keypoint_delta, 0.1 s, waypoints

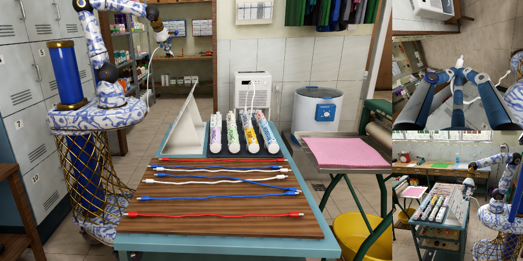R -171 127 1629, 20 75 64, -65 59 -48, 0, tips 0 -8 148, 5 3 146, -8 7 148. Base. Camera 1345, -1 37 93, 100 4 0

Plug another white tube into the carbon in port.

R500500500497502496503497501t500508496i493495496m510493494 B500510501
